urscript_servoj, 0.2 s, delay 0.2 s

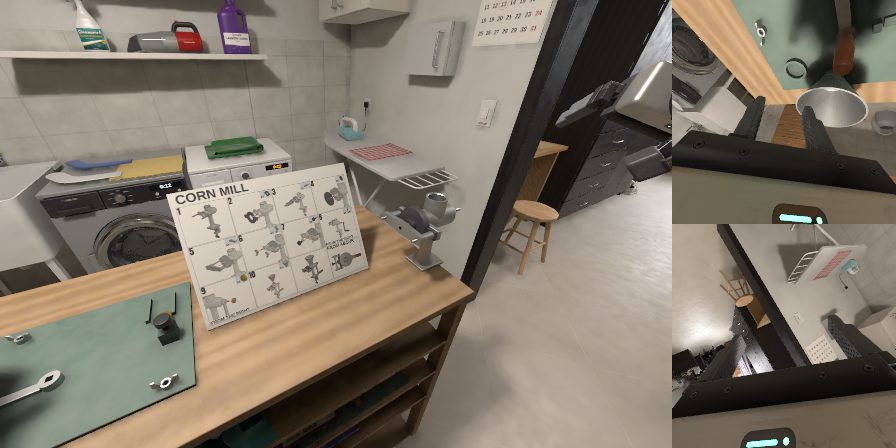R joints 69 38 -26 103 37 -91 51, 596 -270 1264, 88 0 -47, 18 93 33, 110. L joints -12 43 69 107 21 -107 44, 187 699 1036, 14 53 -83, -98 -6 -20, 49. Torso joints 458. Base. Head 14 32. Camera 127 22 1353, 82 20 -53, 24 -97 0
servoj([1.1967, 0.6596, -0.4606, 1.7966, 0.6424, -1.5852, 0.8848]) # right
rq_move(0) # right
servoj([-0.2019, 0.7474, 1.2116, 1.8615, 0.3604, -1.8734, 0.7664]) # left
rq_move(141) # left
set_torso([0.458])
set_base([0.000, 0.000, 0.0000])
set_head([0.2435, 0.5577])

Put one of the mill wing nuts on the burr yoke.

servoj([1.1957, 0.6599, -0.4604, 1.7969, 0.6424, -1.5844, 0.8847]) # right
servoj([0.0612, 0.8127, 1.0768, 1.6419, 0.2471, -1.9721, 1.2446]) # left
rq_move(137) # left
set_base([0.000, 0.000, -0.0003])
set_head([0.2411, 0.5578])
